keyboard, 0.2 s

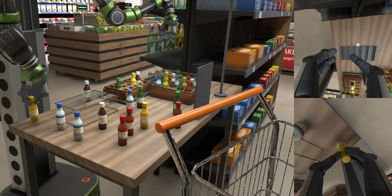R -418 341 940, -23 95 23, -95 -17 -25, 5, tips 0 -10 144, 12 12 146, -12 13 146. L 134 182 1726, -12 99 10, 73 16 -66, 32, tips 0 26 145, 12 -24 147, -12 -24 147. Base. Camera 1283, 1 32 95, 100 -3 0

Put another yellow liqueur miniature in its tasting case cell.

R> d14 r39 w8 k1 q1 x5 thumb 0 -1 1 middle 0 0 1
